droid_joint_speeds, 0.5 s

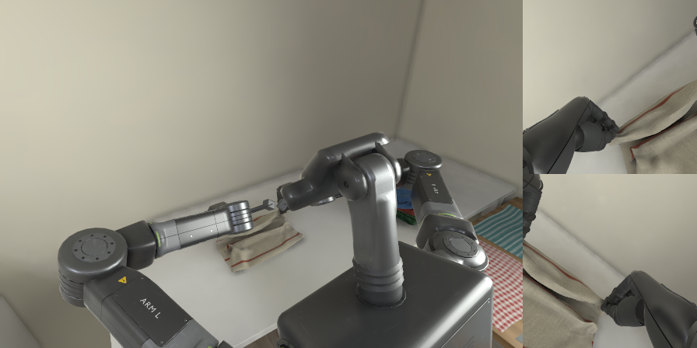R joints 111 51 -93 126 41 -81 84, 564 -176 70, 27 -2 -96, 96 -6 27, 0, tips 12 49 122, 21 47 124, 2 53 126, -13 47 121, -27 49 110. L joints 126 25 -108 113 48 -72 96, 588 28 79, 28 -2 -96, -96 7 -28, 0, tips 14 -49 123, 23 -54 127, 4 -45 122, -12 -47 121, -28 -49 109. Torso joints 116. Base. Camera -58 285 675, 73 -45 -51, -55 -84 -5

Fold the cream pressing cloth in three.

[-0.05, 0.03, -0.03, 0.12, -0.17, -0.03, 0.09, 1.00, 0.000, 0.000, 0.000, 0.000, 0.000, 0.000, 0.000, 0.000, 0.000, 0.000, 0.000, 0.000, 0.000, 0.000, 0.000, -0.03, 0.02, -0.03, 0.19, -0.20, -0.12, 0.18, 1.00, 0.000, 0.000, 0.000, 0.000, 0.000, 0.000, 0.000, 0.000, 0.000, 0.000, 0.000, 0.000, 0.000, 0.000, 0.000, 0.000, 0.000, 0.000, 0.000]
